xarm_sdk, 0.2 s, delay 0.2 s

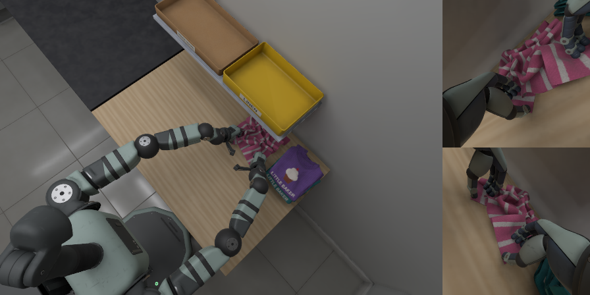R 704 -76 834, 0 15 -99, 94 34 5, 32, tips 13 17 104, 18 62 105, 3 62 105, -10 62 102. L 716 61 834, 6 -13 -99, -99 -12 -5, 32, tips 12 -17 105, 17 -61 105, 3 -62 105, -10 -62 102. Base. Camera 331 -172 1963, 26 20 -95, 74 -67 6
right.set_servo_cartesian([704.2, -76.5, 833.8, 177.2, -8.2, 110.0])
right.set_gripper_position(335)
right.move_thumb(12.8, 17.4, 104.4)
right.move_index(17.5, 61.7, 105.3)
right.move_middle(3.5, 61.9, 104.8)
right.move_ring(-10.5, 62.2, 102.1)
left.set_servo_cartesian([716.4, 60.7, 833.9, -177.2, -7.8, -83.2])
left.set_gripper_position(335)
left.move_thumb(12.1, -17.3, 104.5)
left.move_index(17.4, -61.3, 105.2)
left.move_middle(3.2, -62.0, 105.1)
left.move_ring(-10.4, -62.3, 102.3)
base.move(0.0, 0.0, 0.0)

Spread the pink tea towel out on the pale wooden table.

right.set_servo_cartesian([704.0, -75.6, 828.9, 177.2, -8.2, 110.1])
right.set_gripper_position(338)
right.move_thumb(12.5, 16.5, 104.3)
right.move_index(17.5, 61.6, 105.3)
right.move_middle(3.5, 61.8, 104.9)
right.move_ring(-10.5, 62.0, 102.0)
left.set_servo_cartesian([716.2, 60.3, 830.3, -177.3, -7.8, -83.2])
left.set_gripper_position(340)
left.move_thumb(12.4, -17.2, 104.6)
left.move_index(17.4, -61.9, 105.3)
left.move_ring(-10.5, -62.2, 102.3)
base.move(0.1, -0.1, 0.0)
